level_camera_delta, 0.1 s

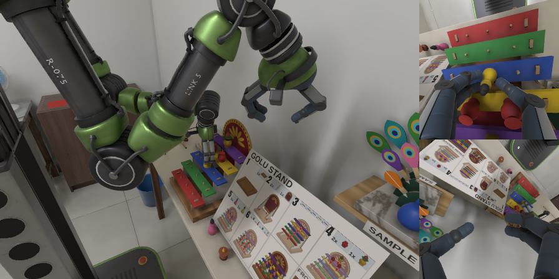R 139 195 409, 11 94 33, -94 0 33, 47, tips 0 -33 130, 12 32 131, -12 32 131. L -12 502 705, 4 99 -16, -23 16 96, 23, tips 0 20 145, 12 -20 147, -12 -19 147. Base. Camera 666, 0 51 86, 100 1 0

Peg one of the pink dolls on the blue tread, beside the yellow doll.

R500500500500500500544t500473516i500526516m500526516 L500500500500500500501t500500500i500499500m500500500 B500500500
